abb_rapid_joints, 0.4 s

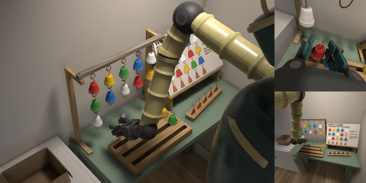R joints 106 -9 26 108 21 62 -26, 733 87 143, 81 12 -58, 15 -99 0, 44. Torso joints 826. Camera -308 685 1403, 63 -42 -66, -55 -83 1
MoveAbsJ [105.6,-8.7,26.1,108.1,21.2,61.8,-25.6], vmax, fine, tool0;
g_MoveTo 44.4;
Set_torso [826.4];

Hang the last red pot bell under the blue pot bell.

MoveAbsJ [111.2,-5.9,26.6,107.6,22.6,55.6,-28.3], vmax, fine, tool0;
g_MoveTo 36.3;
